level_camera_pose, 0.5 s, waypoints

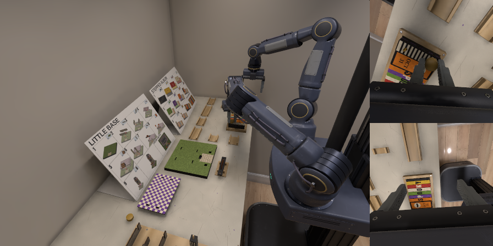R 363 493 1111, 0 100 0, 95 0 -32, 98. L 226 607 966, 0 100 0, -100 0 -10, 24. Camera 667, -4 53 85, 100 7 0
R591623528500600500595500468098 L556652491500600500400500490024

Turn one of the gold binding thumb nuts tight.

R591623528500600500595500468099 L556652491500600500407500464039
